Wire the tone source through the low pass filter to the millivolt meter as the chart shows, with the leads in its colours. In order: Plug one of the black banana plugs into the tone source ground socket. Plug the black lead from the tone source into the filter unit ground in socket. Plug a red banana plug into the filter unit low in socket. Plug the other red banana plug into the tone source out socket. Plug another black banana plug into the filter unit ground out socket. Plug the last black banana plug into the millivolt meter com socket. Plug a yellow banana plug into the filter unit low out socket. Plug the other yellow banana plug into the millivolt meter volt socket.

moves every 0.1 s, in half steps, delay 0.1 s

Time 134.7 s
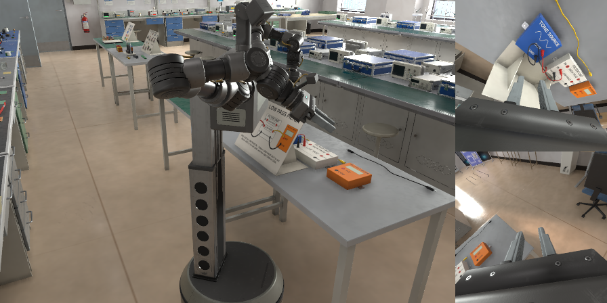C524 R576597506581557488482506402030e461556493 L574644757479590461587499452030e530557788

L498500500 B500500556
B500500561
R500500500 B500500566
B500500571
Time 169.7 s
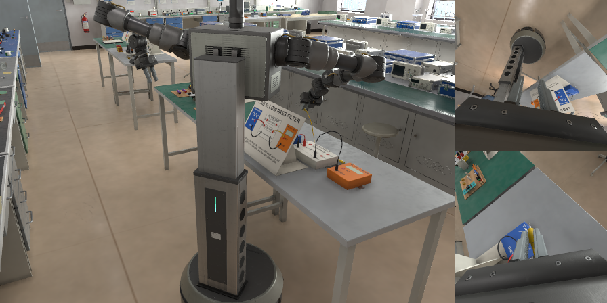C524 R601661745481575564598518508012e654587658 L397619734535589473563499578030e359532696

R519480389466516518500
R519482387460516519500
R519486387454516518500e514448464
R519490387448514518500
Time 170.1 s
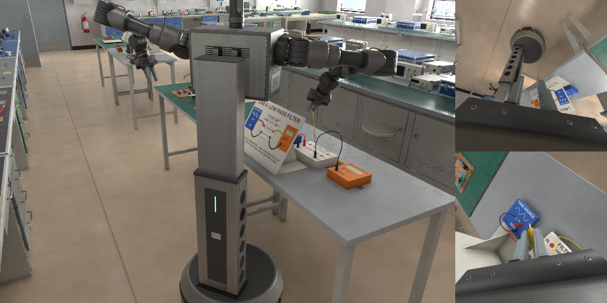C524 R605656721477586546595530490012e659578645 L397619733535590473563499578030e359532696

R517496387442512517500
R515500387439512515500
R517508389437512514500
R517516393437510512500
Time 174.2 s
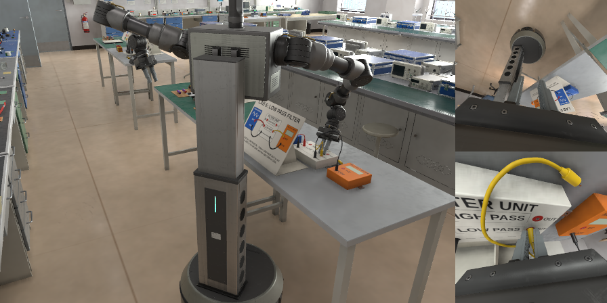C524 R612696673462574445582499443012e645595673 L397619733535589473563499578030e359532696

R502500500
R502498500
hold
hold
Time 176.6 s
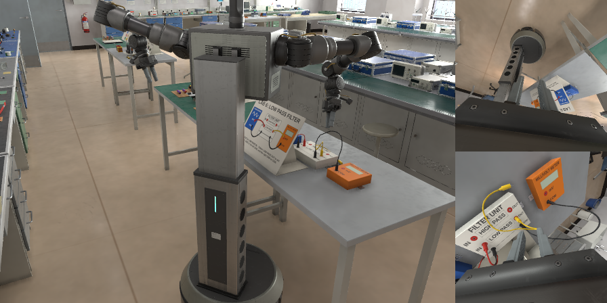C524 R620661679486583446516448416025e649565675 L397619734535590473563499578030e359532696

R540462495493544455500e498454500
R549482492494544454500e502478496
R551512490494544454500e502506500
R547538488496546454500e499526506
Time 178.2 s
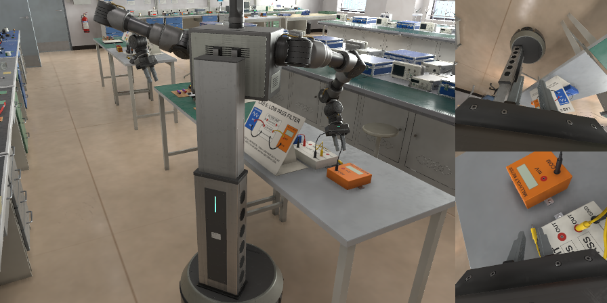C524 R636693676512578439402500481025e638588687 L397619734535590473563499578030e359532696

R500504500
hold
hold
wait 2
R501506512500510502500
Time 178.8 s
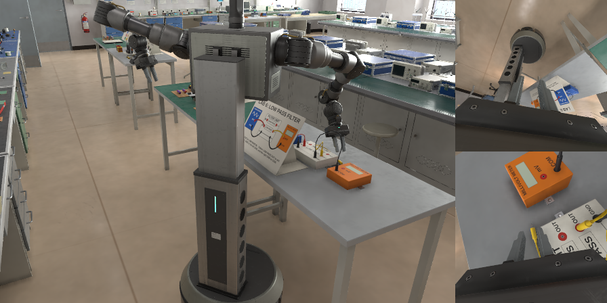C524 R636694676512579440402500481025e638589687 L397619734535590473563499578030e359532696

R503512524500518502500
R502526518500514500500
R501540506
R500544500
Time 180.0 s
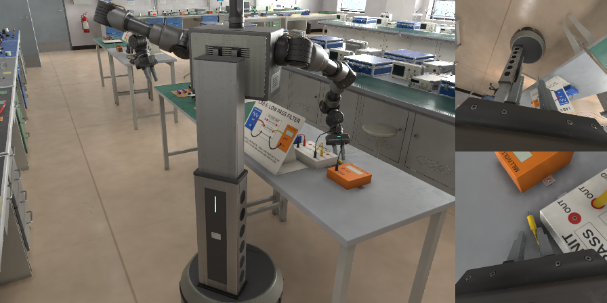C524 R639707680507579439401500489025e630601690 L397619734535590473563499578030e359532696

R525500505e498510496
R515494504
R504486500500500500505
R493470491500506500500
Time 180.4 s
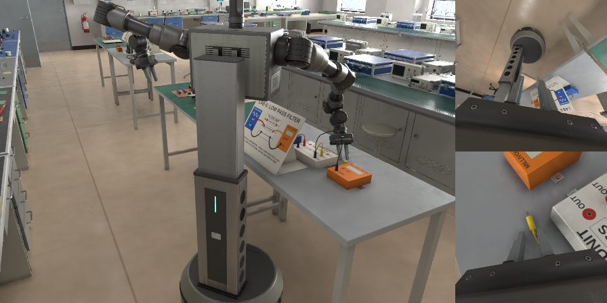C524 R643707681507579439401500489025e630603689 L397619734535590473563499578030e359533696

R485458480500512500500
R485458478500512500500
R486466482500510500500
R491478491
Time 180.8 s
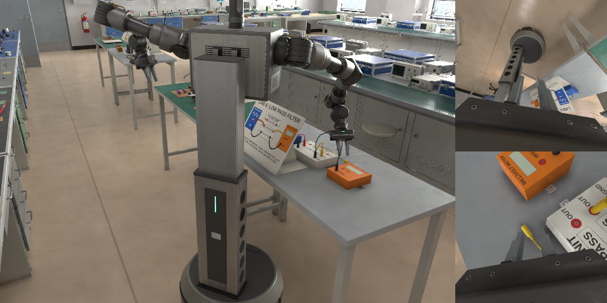C524 R641700678503579439400500495030e637596685 L397619734535590473563499578030e359533696

hold
R500500500
hold
hold
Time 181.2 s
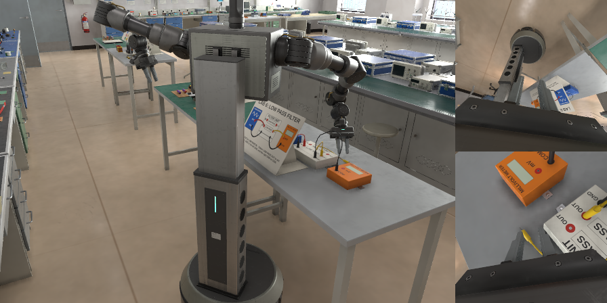C524 R640697677502579439400500498030e639594683 L397619734535590473563499578030e359533696

R504502498498494500500
R506506497498486500500
R508510497496474500500
R511512495494464499500
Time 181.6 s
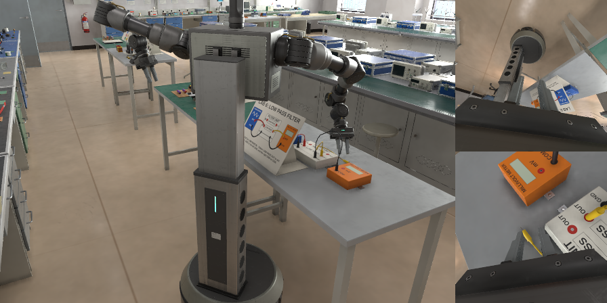C524 R640698676504578438400500493030e638594684 L397619733535590473563499578030e359533696

R511514495492460497500
R513516494492460497500
R513520494494464499500
R511524495496470498500
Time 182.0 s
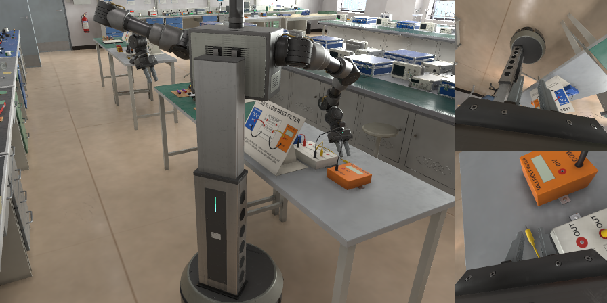C524 R643701675523575437406500466030e633597688 L397619734535590473563499578030e359533696

R509526495498482498500
R505528495498492500500
R503520496
R500512498500500500470
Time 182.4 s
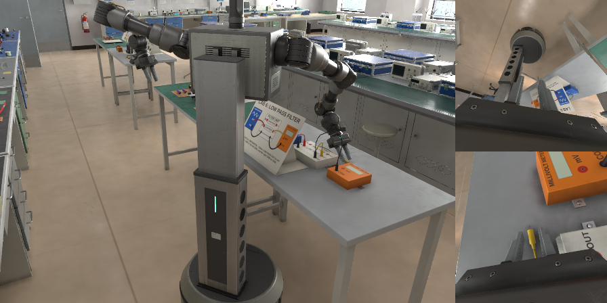C524 R645706674532573440412499453030e630602689 L397619734535590473563499578030e359532696

hold
hold
R500500500
hold
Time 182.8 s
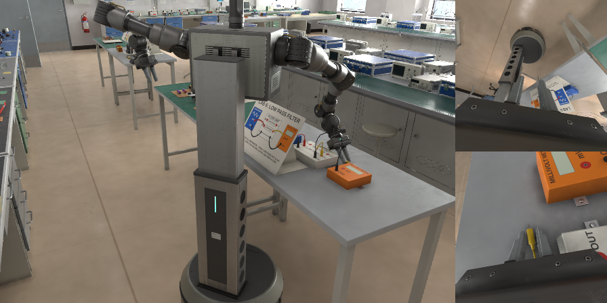C524 R645708674532573440412499452014e629603689 L397619734535590473563499578030e359533696

hold
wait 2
R500494500
R500484500e506482503
R500468500500498502500e518464500
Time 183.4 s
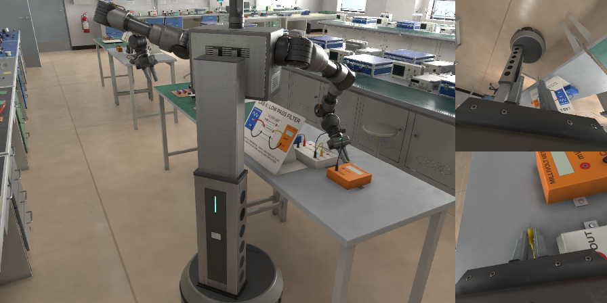C524 R645707674532573440412499452012e629603689 L397619734535590473563499578030e359533696

R500452500501496506500e531450492
R498428500504492516500e552424480
R498408498505488526500
R495398495508484533500
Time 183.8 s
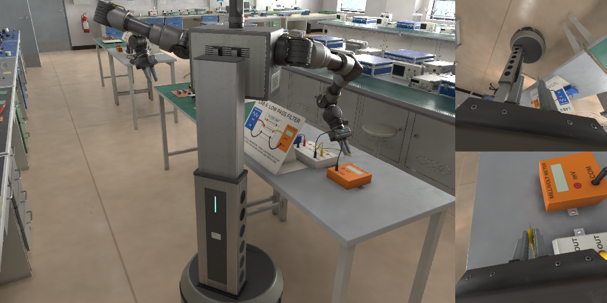C524 R645694674529577443415494448012e636592688 L397619734535589473563499578030e359532696

R492400487511484537500
R489404475513482543500
R485414461516480546500
R482428448520480550500e554432350
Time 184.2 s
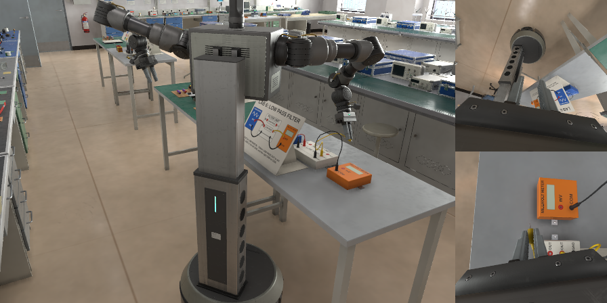C524 R643673671513588453427477436012e651570671 L397619734535589473563499578030e359532696

R479440440522482552500
R476454438524482551500
R476462436526482549500e513510323
R476470434528484547500
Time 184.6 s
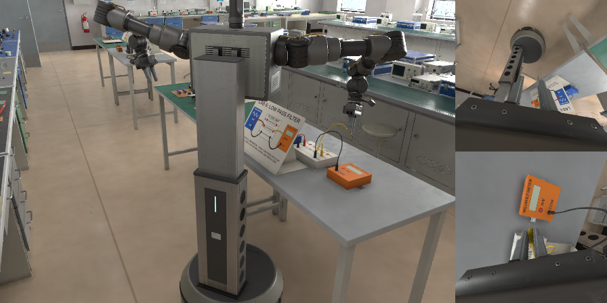C524 R638661658484594469448466422012e661560637 L397619733535589473563499578030e359533696

R476476434528486545500
R476490436529486541500
R478506438529486539500
R480532450529486539500
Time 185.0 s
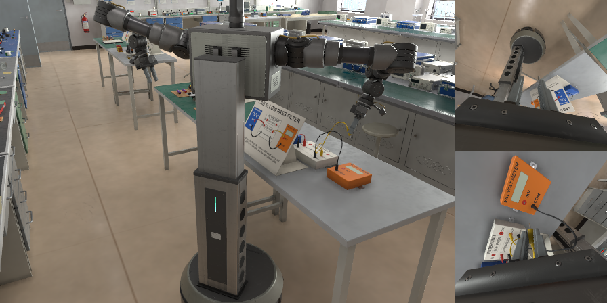C524 R633658645458590486468471410012e658566604 L397619733535590473563499578030e359532696

R486556463531486539500
R492574481532486532500
R495584491532488528500e514522547
R496586498527490523500e513542559
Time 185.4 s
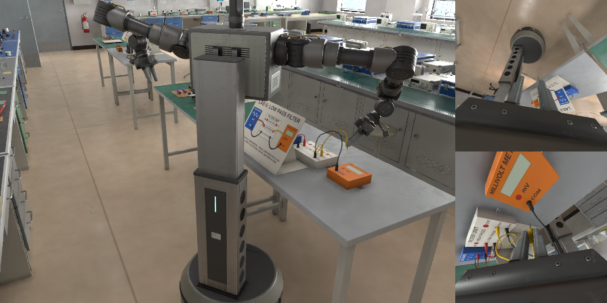C524 R630670638436577499484486402012e656569599 L397619733535590473563499578030e359532696

R496582500522490519500e507556556
R494574501518492514500
R494556499511496507500
R500530502
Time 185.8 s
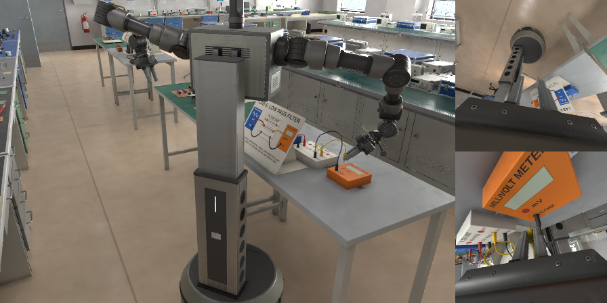C524 R629686638426567506491498400012e658579611 L397619734535590473563499578030e359533696

R500516500502500500500
hold
R498502500
hold
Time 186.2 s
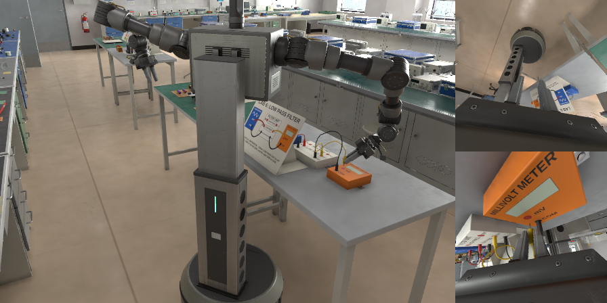C524 R629689638426567507491500400012e658582613 L397619734535590473563499578030e359533696

R500500502 L500500498
hold
R500500500
hold
hold
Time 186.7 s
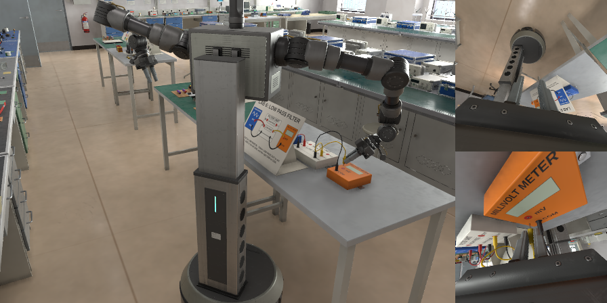C524 R629689638426567507491500400012e658582613 L397619733535590473563499578030e359533695

L500500502
R500504500
R500510500500500498500
R502514500500500496500
R502512500
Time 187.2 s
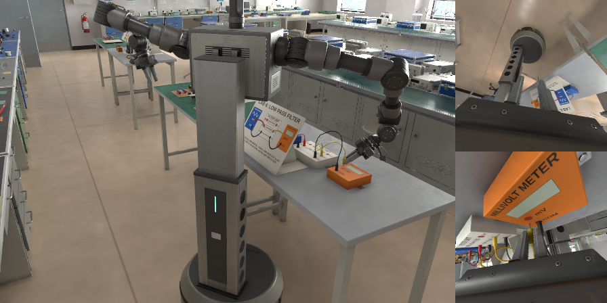C524 R629690638426567506491500400012e658582613 L397619734535590473563499578030e359533696

R500510500
R500510500
R500512500
R500516500
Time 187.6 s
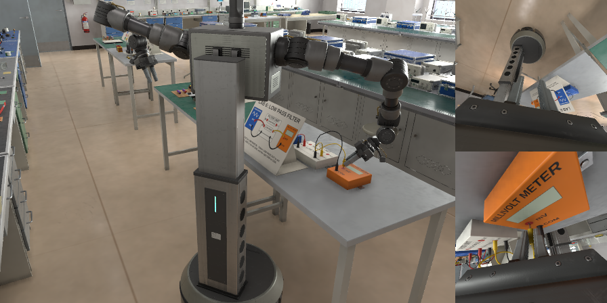C524 R629693638427568506491500400012e658584614 L397619733535590473563499578030e359533696

R500518498
R500518498
R500518498
R500520498
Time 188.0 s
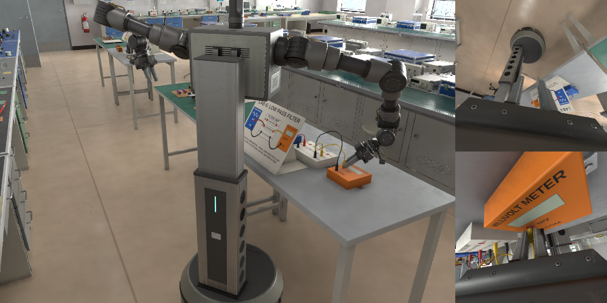C524 R629695638427568507491500400012e658586616 L397619734535590473563499578030e359533696

hold
hold
R500506498
R500500498
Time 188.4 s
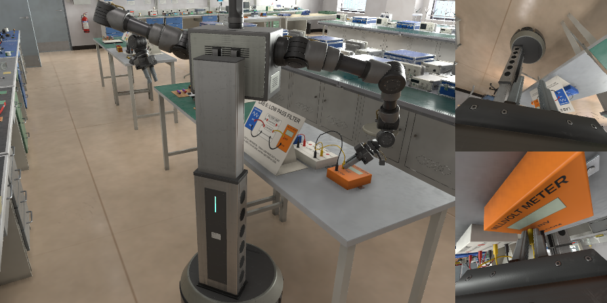C524 R629696638426567507491500400012e657587617 L397619734535589473563499578030e359533696

R500498498
hold
hold
hold
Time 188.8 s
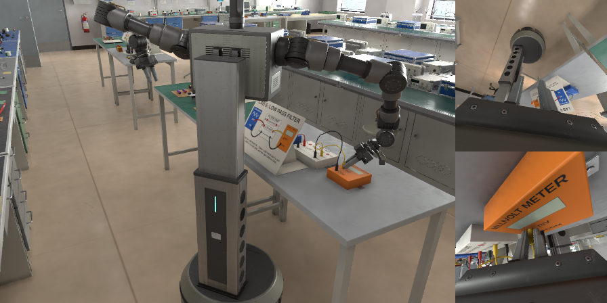C524 R629696638427568507491500400012e658586616 L397619734535590473563499578030e359533696

R500498498500500500510
hold
hold
hold
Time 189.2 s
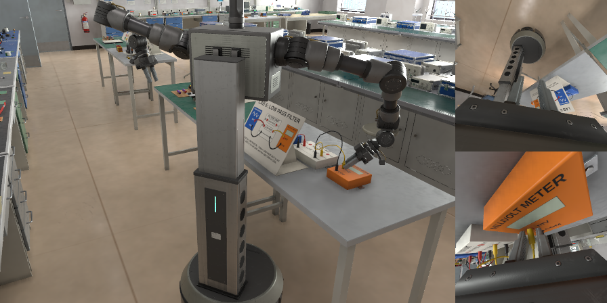C524 R629696638427568507491500400022e658586615 L397619734535590473563499578030e359533696

R502498502
R506494501
R512484501500500498500
R520472498499500494500 L500500498
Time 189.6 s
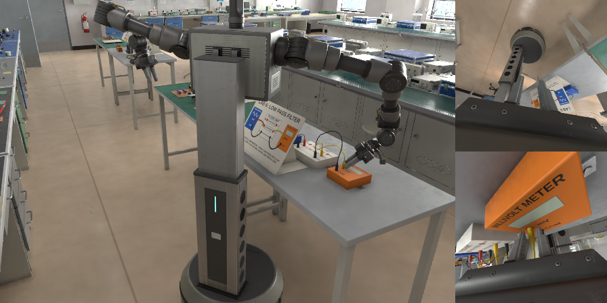C524 R630695638427568507491500400022e658586616 L397619734535590473563499578030e359533696

R526456497498500486500
R528438499499500472500
R526430497497500462508 L500500500
R524432495497500456500
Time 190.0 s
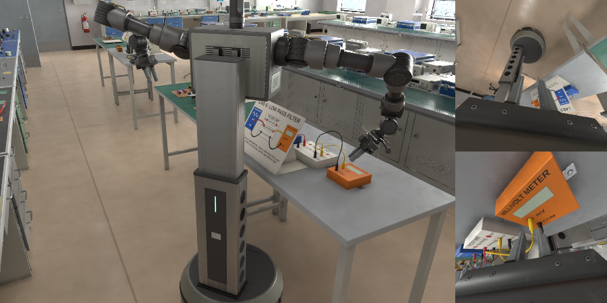C524 R636684638439579506491501400022e658577607 L397619733535590473563499578030e359533695

R522436497496502454500 L498500500
R524440499496502452500
R530440496496500450500
R536438494496500448500
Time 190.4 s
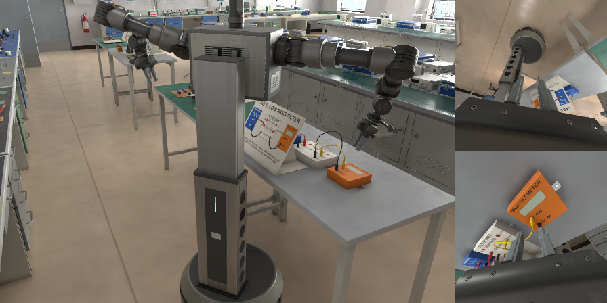C524 R641670637470595504490501401030e652567589 L397619733535590473563499578030e359533696

R545436491496500446500
R559432485495500444500e480492464
R572438475496500448540e480490470
R583448468494502454540e483474478
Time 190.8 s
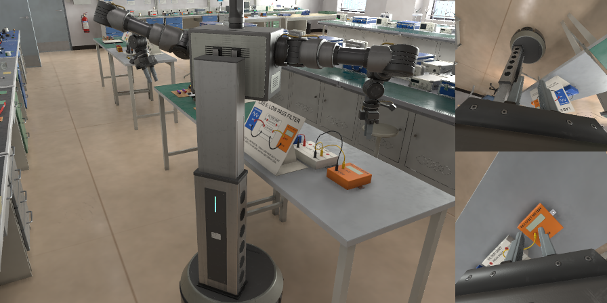C524 R652656634509600502491503400030e646563579 L397619733535590473563499578030e359533696

R588458465494502464540e486468482
R586464465495500472540
R573474471498500482540
R550482478499500490540
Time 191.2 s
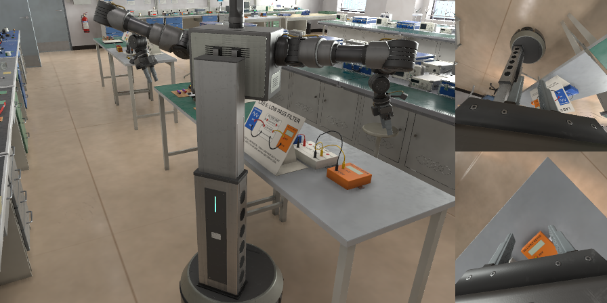C524 R670647627533594498491501400072e642558573 L397619734535590473563499578030e359532696

R529490486
R517494492500500498500
R510498497
hold
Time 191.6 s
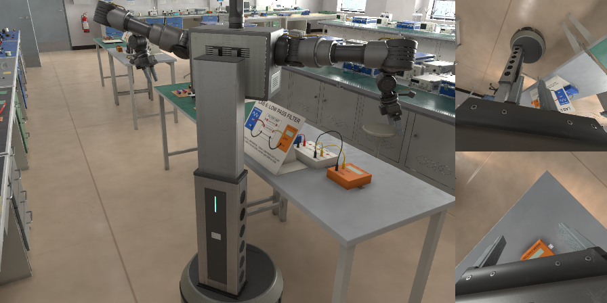C524 R676645624536593498491502400110e640557571 L397619733535590473563499578030e359532696

hold
hold
hold
hold
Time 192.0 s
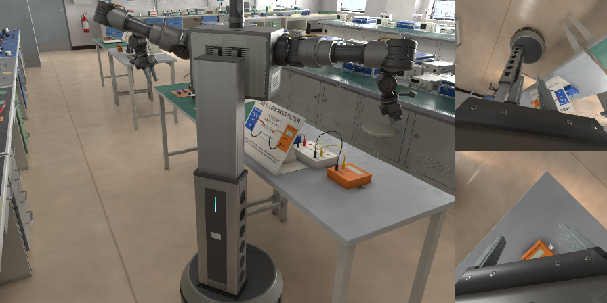C524 R676645624536593498491502400110e640557571 L397619733535590473563499578030e359532696

hold
hold
hold
hold
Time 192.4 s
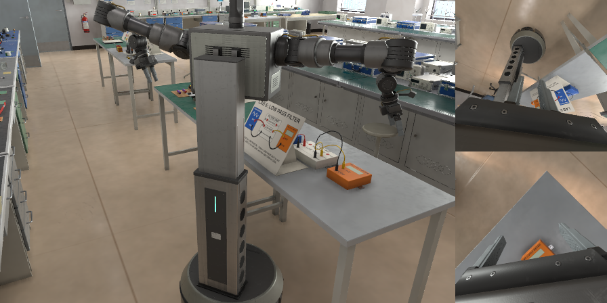C524 R676645624536593498491502400110e640557571 L397619734535590473563499578030e359532696

done
